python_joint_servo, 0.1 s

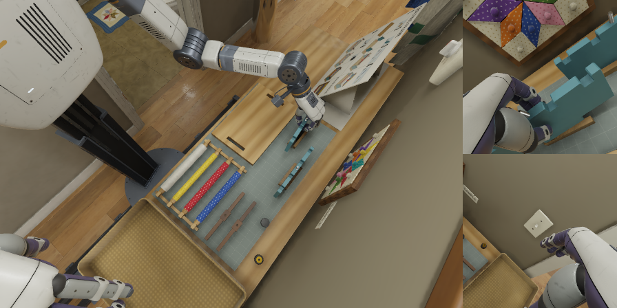R joints 102 63 -67 129 -98 97 -117, 447 -231 519, 0 0 -100, 100 0 0, 96, tips 15 -12 123, 21 106 124, 4 106 125, -13 107 122, -28 104 102. L joints 23 17 1 76 26 -64 -17, 634 326 95, 0 0 -100, -98 18 0, 7, tips 15 -36 125, 24 -59 125, 7 -58 126, -10 -40 60, -21 -40 55. Torso joints 905. Base. Camera 593 -128 802, -18 32 -93, 90 44 -2
right.servo_j([1.776, 1.104, -1.168, 2.255, -1.718, 1.696, -2.039])
right.gripper.move(0.096)
right.move_thumb(0.015, -0.012, 0.123)
right.move_index(0.021, 0.106, 0.124)
right.move_middle(0.004, 0.106, 0.125)
right.move_ring(-0.013, 0.107, 0.122)
right.move_little(-0.028, 0.104, 0.102)
left.servo_j([0.405, 0.304, 0.010, 1.325, 0.448, -1.122, -0.288])
left.gripper.move(0.007)
left.move_thumb(0.015, -0.036, 0.125)
left.move_index(0.024, -0.059, 0.125)
left.move_middle(0.007, -0.058, 0.126)
left.move_ring(-0.010, -0.040, 0.060)
left.move_little(-0.021, -0.040, 0.055)
torso.move(0.905)
base.move(0.000, 0.000, 0.000)

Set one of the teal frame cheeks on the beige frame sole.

right.servo_j([1.775, 1.105, -1.168, 2.256, -1.718, 1.695, -2.040])
left.servo_j([0.325, 0.263, 0.082, 1.490, 0.257, -1.196, -0.054])
left.gripper.move(0.000)
left.move_thumb(0.016, -0.048, 0.121)
left.move_index(0.023, -0.055, 0.124)
left.move_middle(0.006, -0.050, 0.123)
left.move_ring(-0.010, -0.041, 0.058)
left.move_little(-0.021, -0.040, 0.053)
